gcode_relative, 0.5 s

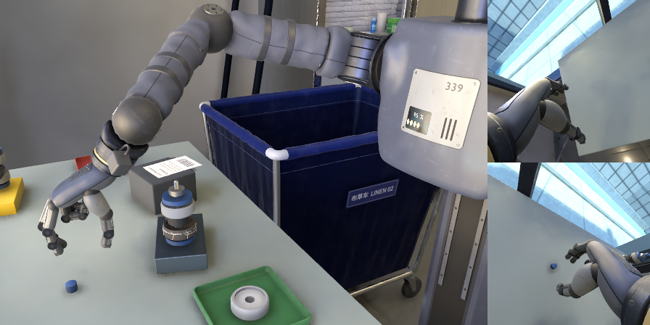R 688 -202 82, 1 0 -100, 93 -37 1, 55, tips 15 11 124, 24 82 126, 6 81 125, -10 40 66, -22 39 59. L 466 363 229, 0 0 -100, -100 0 0, 96, tips 15 12 123, 21 -106 124, 4 -106 125, -13 -107 122, -28 -104 102. Base. Camera 764 430 465, -48 -79 -39, -85 52 -1

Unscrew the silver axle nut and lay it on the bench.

T1 G91 G1 X-40.1 Y3.3 Z23.4 A0.0 B0.0 C-20.1 S40.6
T1 M100 (thumb) 0.0 3.6 -0.4
T1 M100 (index) 0.0 -6.6 -0.4
T1 M100 (middle) 0.0 -2.6 0.1
